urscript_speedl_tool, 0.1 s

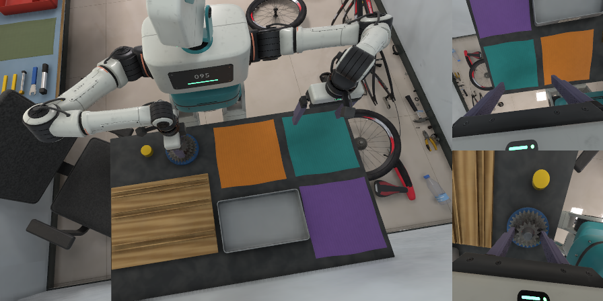R -196 887 318, 0 100 0, -16 0 99, 70. L 267 721 349, 0 100 0, -99 0 -15, 128. Base. Camera 939, -2 95 32, 100 3 0

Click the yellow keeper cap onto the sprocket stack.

speedl(in_tool([0.000, 0.001, -0.050, 0.00, 0.00, 0.00]), a=5) # right
rq_move(116) # right
speedl(in_tool([0.000, 0.000, 0.000, 0.00, 0.00, 0.00]), a=5) # left
rq_move(0) # left
set_base([0.000, 0.000, 0.00])
